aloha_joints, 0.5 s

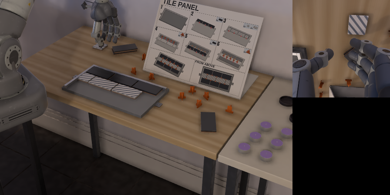R joints -32 48 0 79 -16 62 -8, 613 339 72, -1 0 -100, 92 39 -1, 35, tips 0 -30 176, 30 28 178, 0 28 178, -30 28 178. Torso joints 745. Base. Camera -239 -1129 906, 49 67 -56, 80 -60 -2
[-0.553, 0.846, -0.005, 1.383, -0.287, 1.077, -0.145, 0.23, 0.000, -0.030, 0.176, 0.030, 0.028, 0.178, 0.000, 0.028, 0.178, -0.030, 0.028, 0.178, 0.745, 0.000, 0.000, 0.000]

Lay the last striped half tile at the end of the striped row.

[-0.613, 1.022, -0.005, 1.137, -0.310, 1.151, -0.115, 0.23, 0.000, -0.031, 0.176, 0.030, 0.028, 0.178, 0.000, 0.028, 0.178, -0.030, 0.028, 0.178, 0.745, 0.000, 0.000, 0.000]
